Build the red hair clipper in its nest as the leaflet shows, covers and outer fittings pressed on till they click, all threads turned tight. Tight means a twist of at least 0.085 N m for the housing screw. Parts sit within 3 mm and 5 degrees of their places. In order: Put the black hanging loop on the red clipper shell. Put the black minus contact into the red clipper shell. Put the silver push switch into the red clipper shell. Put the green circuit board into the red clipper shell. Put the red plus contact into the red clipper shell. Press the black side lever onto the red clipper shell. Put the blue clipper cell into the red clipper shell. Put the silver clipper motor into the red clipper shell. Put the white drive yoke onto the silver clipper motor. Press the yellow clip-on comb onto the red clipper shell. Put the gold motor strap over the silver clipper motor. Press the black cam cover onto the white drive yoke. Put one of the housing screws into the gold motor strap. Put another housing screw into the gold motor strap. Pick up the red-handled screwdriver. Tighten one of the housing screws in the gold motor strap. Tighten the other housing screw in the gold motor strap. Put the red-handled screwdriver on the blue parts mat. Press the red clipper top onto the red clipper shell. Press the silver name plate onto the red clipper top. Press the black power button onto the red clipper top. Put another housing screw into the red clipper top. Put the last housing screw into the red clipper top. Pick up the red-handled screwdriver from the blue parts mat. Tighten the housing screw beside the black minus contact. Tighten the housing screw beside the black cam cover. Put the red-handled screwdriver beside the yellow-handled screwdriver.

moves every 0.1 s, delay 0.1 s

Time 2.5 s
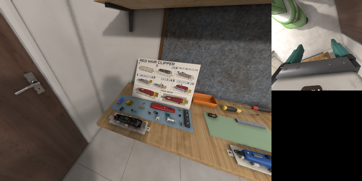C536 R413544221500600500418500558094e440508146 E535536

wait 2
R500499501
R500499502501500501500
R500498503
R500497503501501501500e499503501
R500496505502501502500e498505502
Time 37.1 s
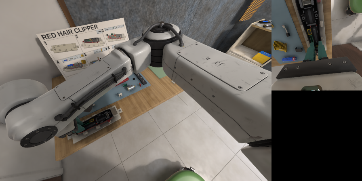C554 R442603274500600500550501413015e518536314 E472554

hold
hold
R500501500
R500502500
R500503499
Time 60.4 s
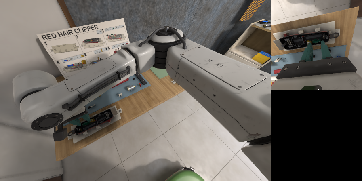C554 R443602282500600500414500450030e522539316 E472554

R533490528500479500500
R541496536500473500500
R544499537500471500500
R544500538500470500500e551494508
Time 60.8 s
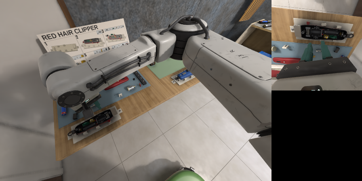C554 R457598294500600500434500425030e536534320 E472554

R545500539500470499500e550492505
R545500539500470499500e549492502
R545500539500470500500e550494499
R544499539500470500500e548493497
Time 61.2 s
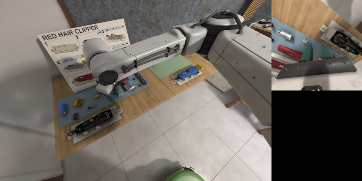C554 R476598311500600499472499404030e558532323 E472554

R544500539500470500500e544494494
R544500538500470500500e542494492
R544499538501470500500
R541504535501472500500
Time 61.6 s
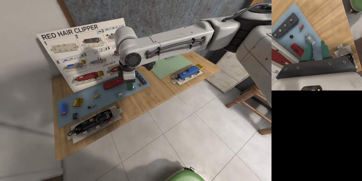C554 R495598327500600499516499401030e578529320 E472554

R535507530500476500500
R522513520500485499500
R510517509500493499500
R503513502
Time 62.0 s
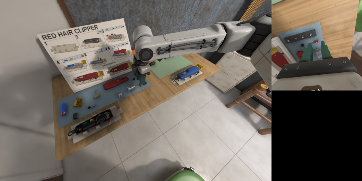C554 R508602338500600499543499410030e590530317 E472554

hold
R500500500501500500500
hold
hold
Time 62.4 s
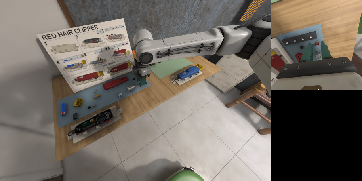C554 R508605339500600500545500410030e590532317 E472554

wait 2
R499502499500499500500
R499505499
R499507499e500501500
R499507500
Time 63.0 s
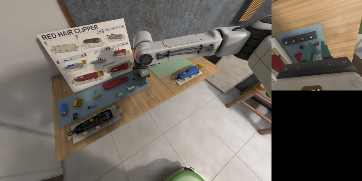C554 R508606338500600500545500411030e590533317 E472554

R500505500
hold
hold
R500500500500500501479
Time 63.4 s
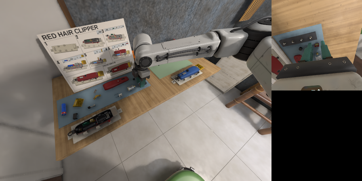C554 R508608338500600500545500411030e589533317 E472554

hold
hold
hold
hold
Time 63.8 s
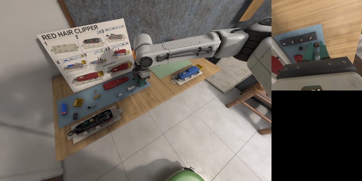C554 R508608338499600500545500411018e590534317 E472554

hold
hold
R500499500500500500494
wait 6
R500488499
R499475498
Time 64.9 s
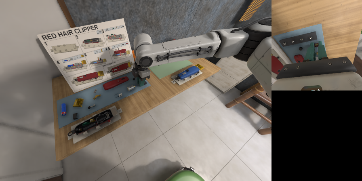C554 R508608338499600500545500411015e590534317 E472554

R494467493
R487469485500499499500
R475480473e479485507
R464492462500499500500e472492509
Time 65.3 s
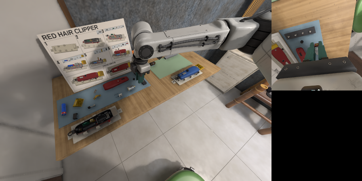C554 R505596335500600500546500411015e589527317 E472554

R459499457e464500510
R459500456499499500500e461503509
R460500456e458503508
R460500456500499500500e456504506
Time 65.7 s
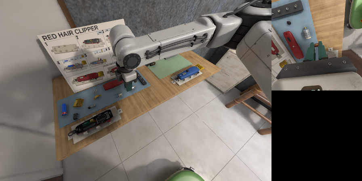C554 R489594318500600500547500412015e574525321 E472554

R459498456e453502504
R460501456500499500500e450505501
R460499457500498501500e450502498
R461501457e450503495
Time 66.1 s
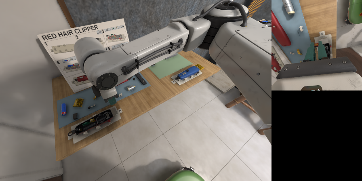C554 R471595299500600500548500412015e554527323 E472554

R466505462e454505493
R473509471499499500500e462506492
R485516484e480511495
R495519494
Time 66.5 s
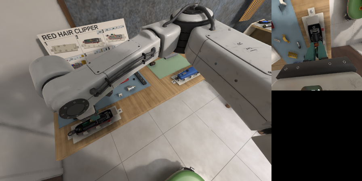C554 R457596284500600500549500413015e534529320 E472554

R500514500
hold
R500500500
hold
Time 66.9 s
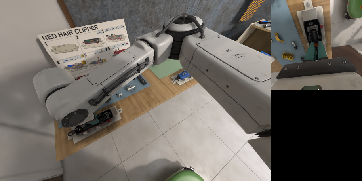C554 R455602282500600499550500413015e532533320 E472554

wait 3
R500501500
R501503500501501500500
R501503499
R500503499
R500502500
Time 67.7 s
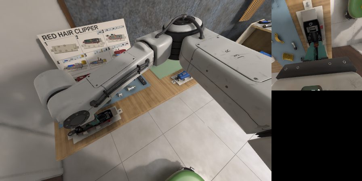C554 R456603282500600500549500413015e532533320 E472554

R500502500
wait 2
R500500500
R500499500
hold
R499500500
R500501500
R500502500
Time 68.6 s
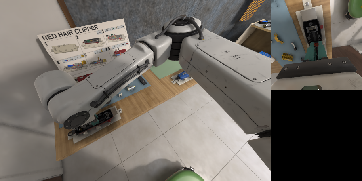C554 R455604282500600500549500413015e532534319 E472554

hold
hold
hold
R500501500
R500502500
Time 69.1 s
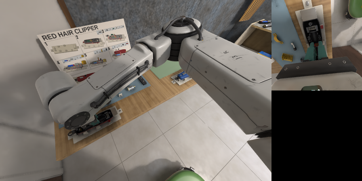C554 R455604282500600500549500413015e532534319 E472554

R500503500
R500502500
R500502500
R501502500
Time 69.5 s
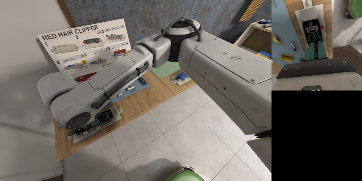C554 R455605282500600500549500413015e532535319 E472554

R501502500
hold
R500500499
hold
R500500499500500500510
R500500500500500500507
R500499500
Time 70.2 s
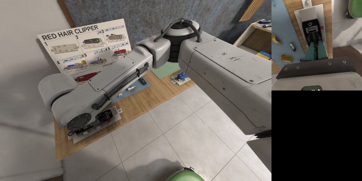C554 R455606282500600500549500413015e532535319 E472554

hold
hold
hold
hold
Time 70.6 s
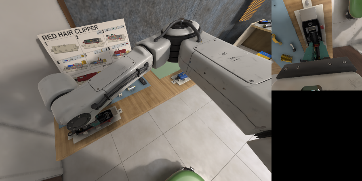C554 R455606282500600500549500413022e532535319 E472554

hold
R499487501
R496476505
R485479520500503500500e494485499
R474490536500505500500e489493497
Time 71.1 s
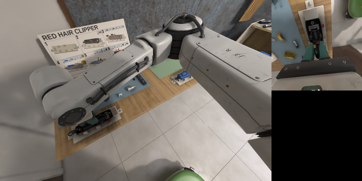C554 R454600284500600500549500413022e532533319 E472554

R469499542500506500500e484500495
R471506539500506500500e482503494
R480514525
R491519512
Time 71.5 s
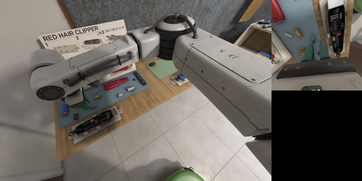C554 R442601300500600500541500409022e526532318 E472554

R498514504
hold
hold
R500500499500501500500
hold
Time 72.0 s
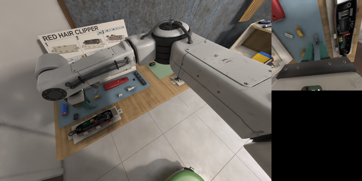C554 R440606302500600500541500409022e524535317 E472554

hold
hold
R500503499500499500500
R501507499500498500500
R501510499
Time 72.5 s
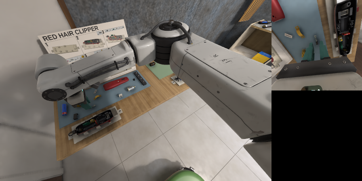C554 R440606302500600500541500409022e524536317 E472554

R500510500
R500508500
R500506500
R500504500
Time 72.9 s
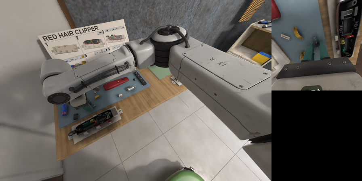C554 R441610302500600500542500409022e524538316 E472554

hold
hold
R500500499500500501478
hold
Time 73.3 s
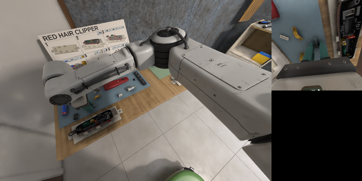C554 R441611302500600500542500409022e524539316 E472554

hold
hold
hold
hold
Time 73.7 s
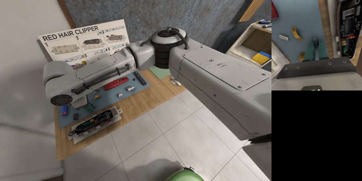C554 R441612301499600500542500409012e525539316 E472554

hold
hold
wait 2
R500486500
R501472500500497500500e502480503
